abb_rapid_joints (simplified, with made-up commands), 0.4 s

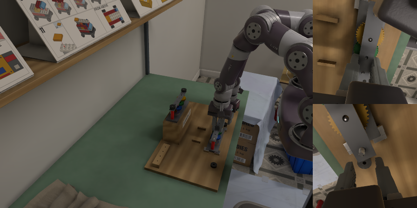R joints -14 25 48 98 0 9 -62, 355 -115 51, 0 0 -100, 97 -24 0, 35. L joints -30 34 28 101 0 17 -58, 371 7 84, 0 0 -100, -100 -2 0, 21. Torso joints 755. Base. Camera 253 937 789, 34 -77 -54, -91 -40 -1
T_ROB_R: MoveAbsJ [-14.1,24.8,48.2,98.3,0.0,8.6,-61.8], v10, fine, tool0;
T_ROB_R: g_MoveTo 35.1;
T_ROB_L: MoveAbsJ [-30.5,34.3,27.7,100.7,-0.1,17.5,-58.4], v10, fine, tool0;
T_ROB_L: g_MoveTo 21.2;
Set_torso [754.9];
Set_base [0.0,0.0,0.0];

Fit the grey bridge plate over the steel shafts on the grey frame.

T_ROB_R: MoveAbsJ [-14.1,25.2,48.3,98.1,0.0,8.4,-61.8], v10, fine, tool0;
T_ROB_L: MoveAbsJ [-30.5,34.3,27.9,100.7,-0.2,17.1,-58.3], v10, fine, tool0;
T_ROB_L: g_MoveTo 0.2;
Set_base [0.0,0.1,0.0];
